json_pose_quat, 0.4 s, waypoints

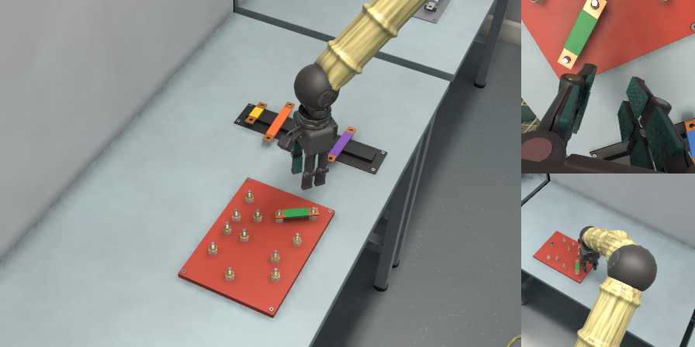R 735 150 88, 0 0 -100, 83 -56 0, 37. Base. Camera 204 1202 1289, 37 -59 -72, -83 -55 3
{"arm": {"position": [0.735, 0.150, 0.088], "rotation": [0.001, -0.882, -0.471, 0.002], "gripper": 0.037}, "base": [0.000, 0.000, 0.000]}

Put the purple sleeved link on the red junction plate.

{"arm": {"position": [0.746, 0.019, 0.083], "rotation": [-0.001, -0.744, -0.668, 0.002]}}
